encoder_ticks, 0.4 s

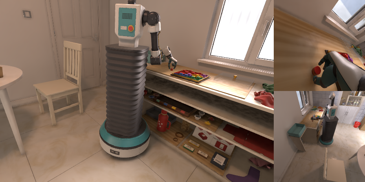R joints 5 9 95 -25 -83 64, 429 -377 839, 1 -1 -100, 44 -90 1, 25, tips 15 19 124, 15 75 125, 6 43 74, -10 40 66, -22 39 60. Torso joints 408. Base. Camera -1225 -424 1215, 89 24 -40, 29 -96 7
2109,2150,3130,1763,1105,2773,25,15,19,124,15,75,125,6,43,74,-10,40,66,-22,39,60,408,0,0,2048

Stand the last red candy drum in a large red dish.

2107,2149,3126,1762,1111,2775,20,15,24,124,15,70,125,6,43,74,-10,40,65,-21,39,60,408,0,0,2048
